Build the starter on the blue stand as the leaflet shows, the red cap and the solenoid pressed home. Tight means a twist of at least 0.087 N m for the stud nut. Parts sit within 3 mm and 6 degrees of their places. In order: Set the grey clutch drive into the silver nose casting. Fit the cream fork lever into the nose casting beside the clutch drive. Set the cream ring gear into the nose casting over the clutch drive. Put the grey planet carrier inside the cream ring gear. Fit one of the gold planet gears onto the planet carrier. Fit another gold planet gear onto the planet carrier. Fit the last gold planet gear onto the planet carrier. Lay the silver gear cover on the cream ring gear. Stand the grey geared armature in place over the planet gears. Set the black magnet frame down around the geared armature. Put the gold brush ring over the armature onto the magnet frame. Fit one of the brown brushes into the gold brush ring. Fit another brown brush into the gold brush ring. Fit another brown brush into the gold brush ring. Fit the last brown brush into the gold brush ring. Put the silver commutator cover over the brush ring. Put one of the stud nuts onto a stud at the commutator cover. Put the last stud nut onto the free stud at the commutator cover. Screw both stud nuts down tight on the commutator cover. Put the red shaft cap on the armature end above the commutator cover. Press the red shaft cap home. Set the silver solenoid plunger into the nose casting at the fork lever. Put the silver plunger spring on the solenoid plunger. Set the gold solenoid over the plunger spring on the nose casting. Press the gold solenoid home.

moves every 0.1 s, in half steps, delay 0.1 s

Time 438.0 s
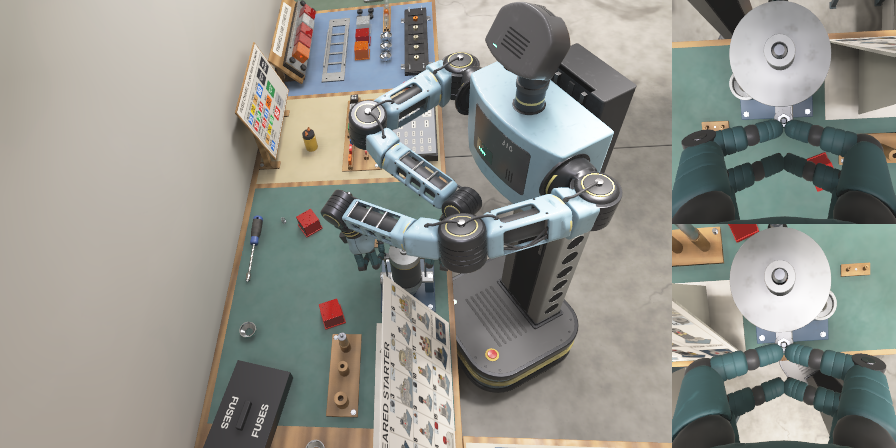C552 R516790433471595508525500597000t519492609i519508609m481506608r481494608e487725488 L482790437529595493476500403000t519508609i519491609m481494608r481506609e529723399

R495500491500566500500t500505496i500492494m500494496r500506496 Lm500506496r500494496
L504500506500528500500t500494496i500509494m500506495r500493495
L503500503
Rm500495496r500505496
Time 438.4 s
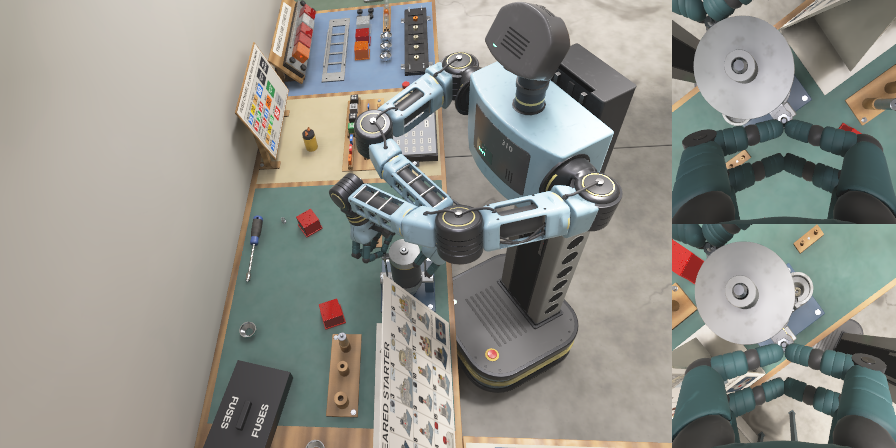C552 R515790431478595521568500574000t519492609i519508609m481506608r481494608e490728484 L483790439522595479433499426000t519508609i519492609m481494608r481506608e528721402

Rt500505497i500493495m500496497r500504497
R505500504500474500500t500502499i500496498m500498499r500502499 L499500497500474500500t500497498i500505497m500503498r500497498
R509500513499428502500t500499500i500499500m500499500r500501500 L494500489500428500500t500499500i500500499m500500501r500501500
R512500521499382502500t500498500i500502500m500502500r500498500 L493500481501382498500t500502500i500498500m500498500r500502500
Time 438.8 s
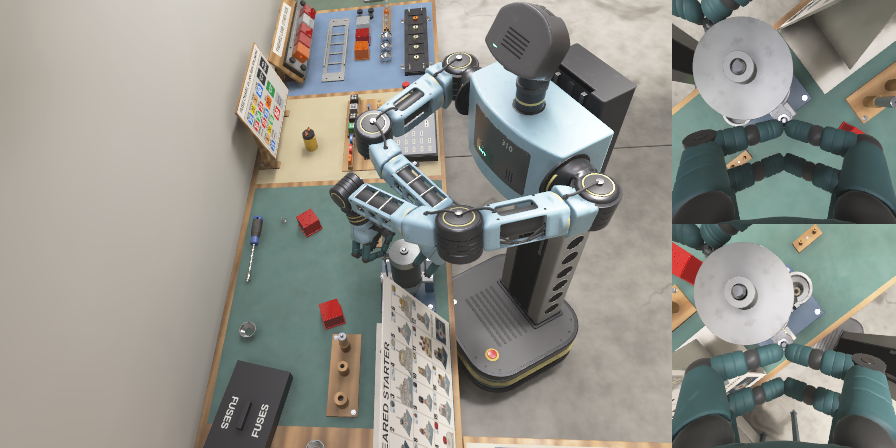C552 R515790431478595520567500575000t519492609i519508609m481506608r481494608e490728485 L483790439522595480433500425000t519508609i519492610m481494608r481505608e528721402

R510500527499356502500t500496500i500504500m500503500r500497500 L494500475501354498500t500504500i500496500m500496500r500504500e509508462
R506500525500370500500m500503499r500497499e473470549 L497500477501370498500m500497499
R505500518500414500500t500498500i500502500m500503500r500497500 L499500484500414500500i500498500
L502498492500458500500m500498500r500502500
